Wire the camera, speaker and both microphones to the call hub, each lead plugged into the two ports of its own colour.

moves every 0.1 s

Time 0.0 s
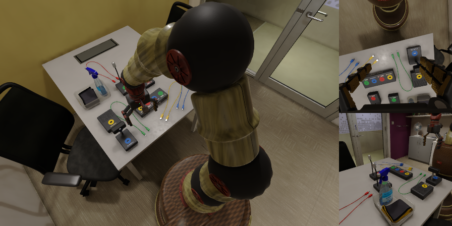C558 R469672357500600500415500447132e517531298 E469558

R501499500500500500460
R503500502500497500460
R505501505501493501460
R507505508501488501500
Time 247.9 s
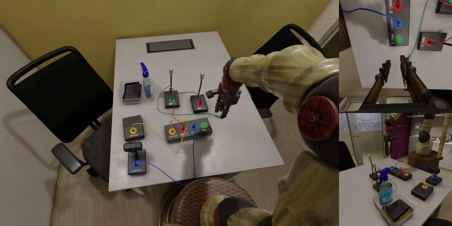C558 R566663359510599501483501599029e554532272 E503558

R516518531501530492500
R515524534501529492500
R513530535500526493500
R508535531500519496500
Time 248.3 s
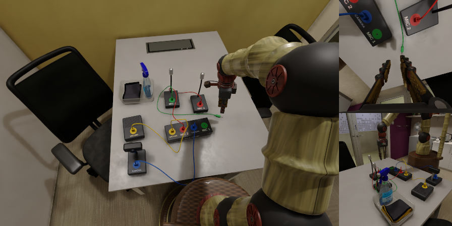C558 R572674373519598494524501597029e555540292 E503558

R504537525501511498500
R501533515501504498500
R499526508
R498518503
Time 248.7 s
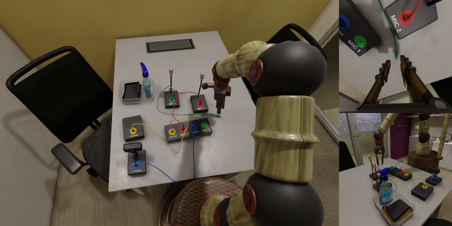C558 R573687379520598493530501595029e555548305 E503558

R499510501
hold
hold
hold
hold
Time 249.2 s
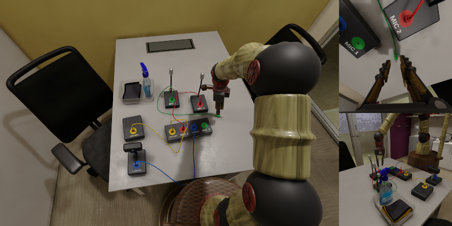C558 R572689379520598494530500595029e555550307 E503558

R500504500
R500508500
R501514499500499501500
R501517499500498501500
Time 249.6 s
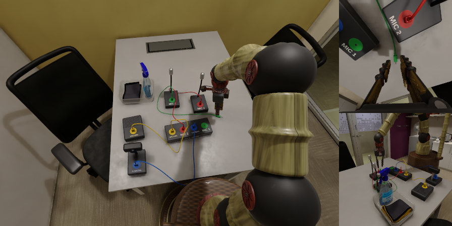C558 R572692380520598494530500596029e555552308 E503558

R501520499
R500518500
R500514499
R500509499
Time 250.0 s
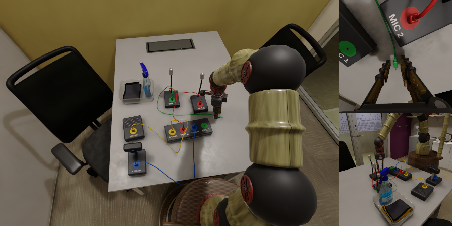C558 R572701379520598493528501596029e556556312 E503558

R500505499
R501504499
hold
hold
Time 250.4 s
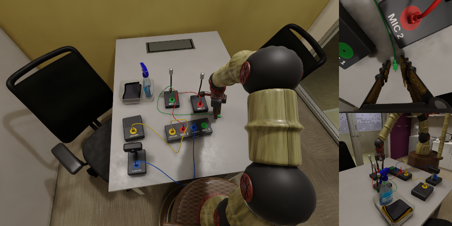C558 R572703380520598494528500596029e556557314 E503558

R501501498500500500471
hold
hold
hold
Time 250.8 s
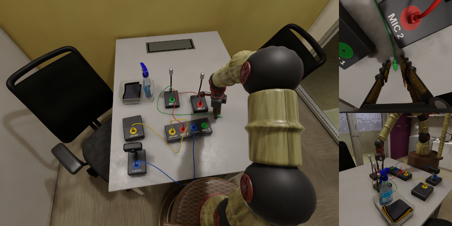C558 R572703380520598495528500596029e556557313 E503558

hold
hold
hold
R500500497
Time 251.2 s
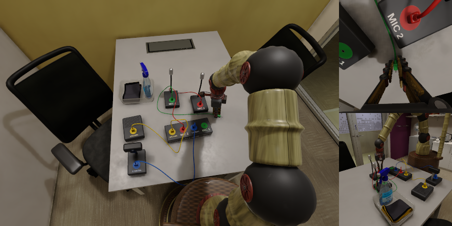C558 R572703380520598495528499596013e556557313 E503558

hold
hold
hold
hold
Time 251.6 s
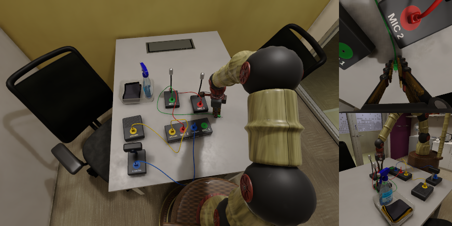C558 R572703380520598495528500596012e556557313 E503558

R500489498
R499477498
R497462498501500502500
R495453496501500505500
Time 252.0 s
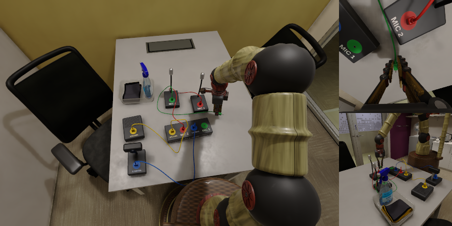C558 R572695379519598495528500596012e555552308 E503558

R492446493503499513500
R489445489505498521500
R488451487507498528500
R487460485507498531500
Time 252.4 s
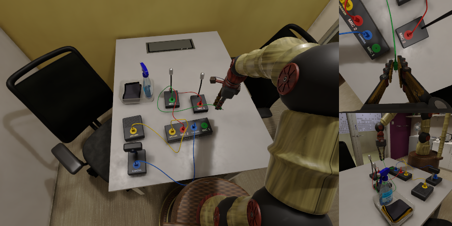C558 R566671375486599504525500597012e560540292 E503558

R487470484507497532500
R487478484507497531500
R488486483507498532500
R489493483507498532500
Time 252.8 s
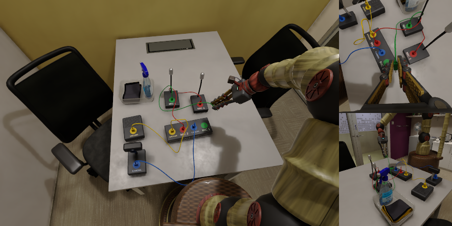C558 R561663368444582512521500598012e567539285 E503558

R490501483507498532500
R491507484507499532500
R493513485507499532500
R494518486506499531500
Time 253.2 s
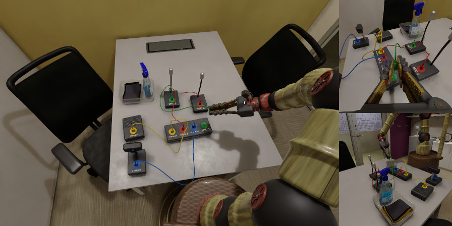C558 R557667362414548517519500598012e581549294 E503558

R495522488505499527500
R496525490504499522500
R497526492503499515500
R497525494502500508500
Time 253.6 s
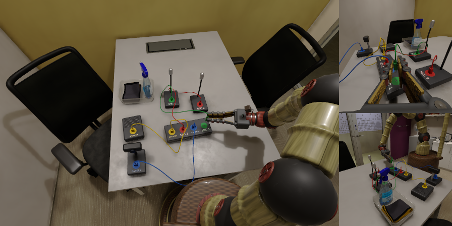C558 R556678358404521517517500599012e594569307 E503558

R497518496
R498510497
R499504498500500500500
R500501499500500500500
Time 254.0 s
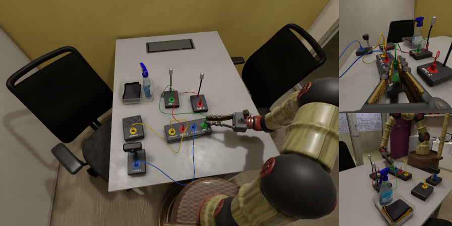C558 R555683358403519517517500598012e597574310 E503558

hold
hold
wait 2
R498499499
R497499499
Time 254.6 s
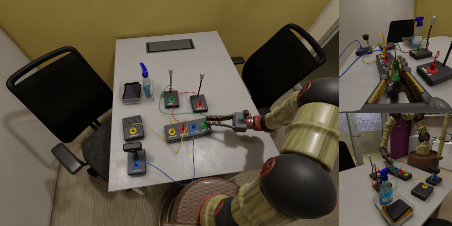C558 R555683358403520517517500598012e597574310 E503558

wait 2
R499498499
hold
R500500500
R502505501
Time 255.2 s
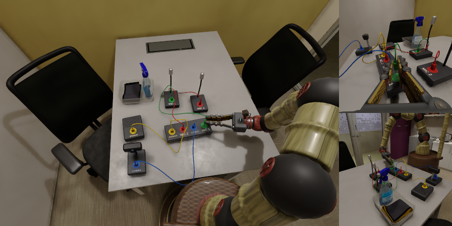C558 R555683358403520517517500598012e597574310 E503558

R503508501
R501508500
R500506500
R498504499
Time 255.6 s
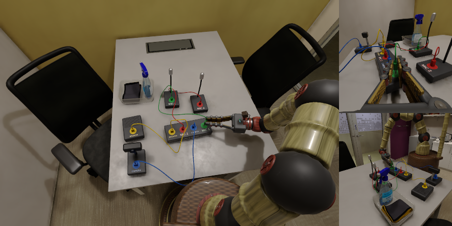C558 R556687358403519517517500598012e598578311 E503558

R498503499
R497502499
R498502499
R499503499
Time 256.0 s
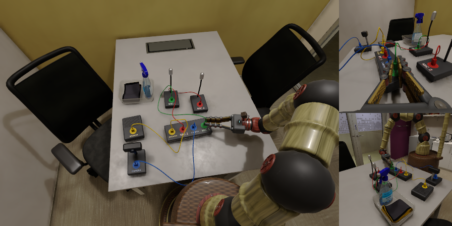C558 R556689358403520517518500598012e599579312 E503558

R499504499
hold
hold
hold
R499503499
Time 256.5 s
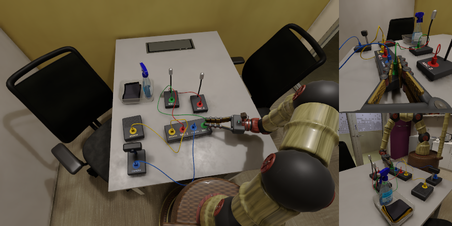C558 R556690358403520517518500598012e599580313 E503558

R499507499500500499500
R498510499499500498500
R498512499499500497500
hold
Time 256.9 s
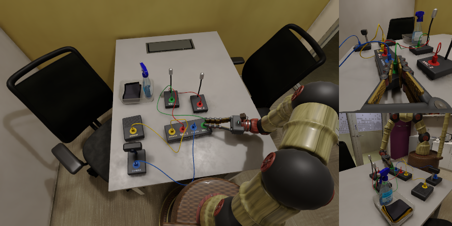C558 R556691359403519517517500598012e600582314 E503558

hold
hold
R499504499
R499499499499500498500
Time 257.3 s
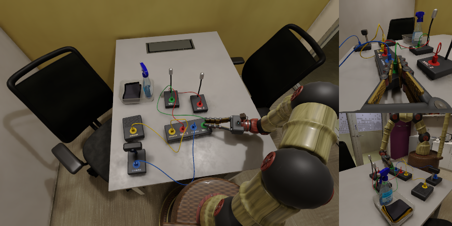C558 R556691359403519517517500598012e600582315 E503558

R499497499499500499500
R500496499
R500495499
hold
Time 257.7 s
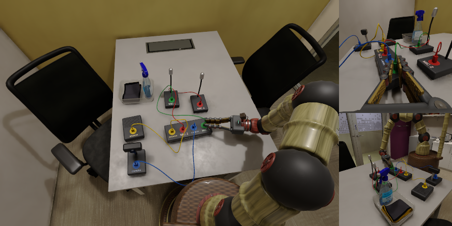C558 R556691358404520517517500598012e599581313 E503558

hold
R500496499501500501517
hold
hold
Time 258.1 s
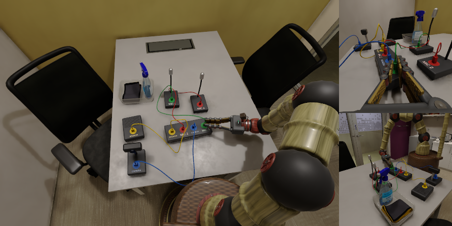C558 R556691358404520517517500598012e599580313 E503558

hold
hold
hold
hold
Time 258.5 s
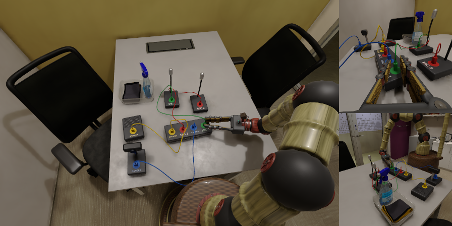C558 R556690358403520517517500599027e599580313 E503558

hold
hold
hold
R505497498
R512495497
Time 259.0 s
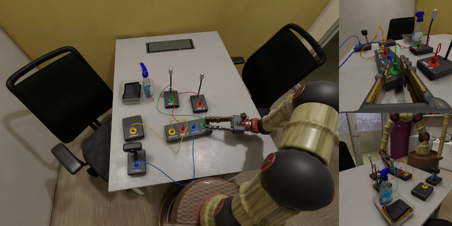C558 R557690358403520517517500599029e600581313 E503558

R519489496
R522481495
R524470494499500496500
R526462494498500491500
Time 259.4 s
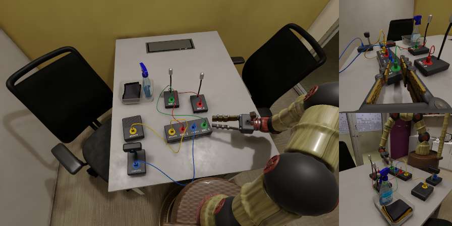C558 R566683356404522517518500598029e602575307 E503558

R527459493498500486500
R526460494497499484500
R524463495497499485500
R522466496498499488500
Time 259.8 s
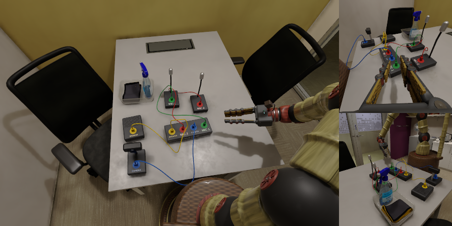C558 R578667355411542516518500598029e595556295 E503558

R518472497498500492500
R514478497499500495500
R508485498
R505490499
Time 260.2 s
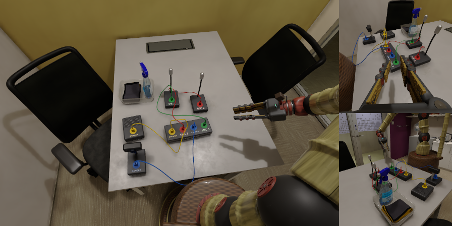C558 R584657354415550516518500598029e592549289 E503558

hold
hold
R498498499
hold
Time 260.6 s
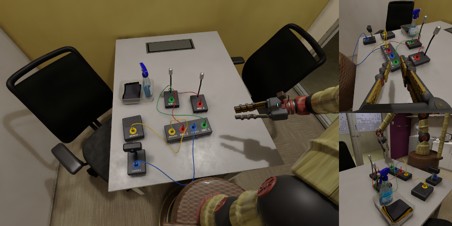C558 R585656354415550515518500598029e592549288 E503558

hold
hold
B496501500
B485505500
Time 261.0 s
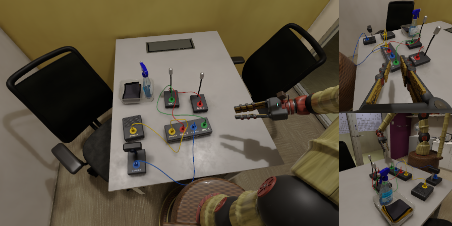C558 R584657353414549515518500598029e592549288 E503558

B470510500
B459514499
B456516499
B462514500
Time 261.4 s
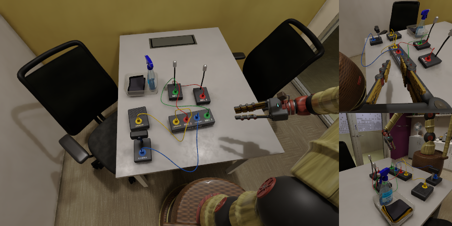C558 R584656353415550516518499598029e593548291 E503558

B475508500
hold
hold
hold
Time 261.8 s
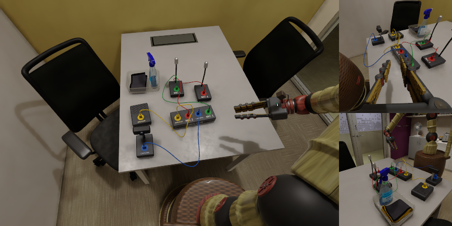C558 R585657354414550515518500598029e592549289 E503558

hold
hold
hold
hold
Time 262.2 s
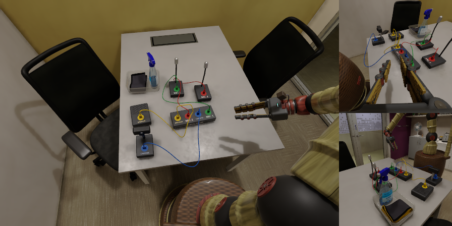C558 R585656354415550516518500598029e592549289 E503558

hold
hold
hold
hold
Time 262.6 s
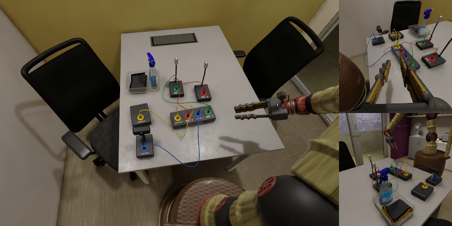C558 R585656354415550515518500598029e592549288 E503558

hold
hold
hold
hold
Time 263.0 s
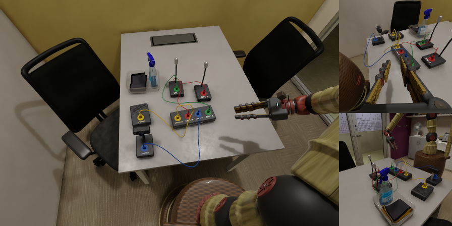C558 R585656354415550515518500598029e592549288 E503558

done
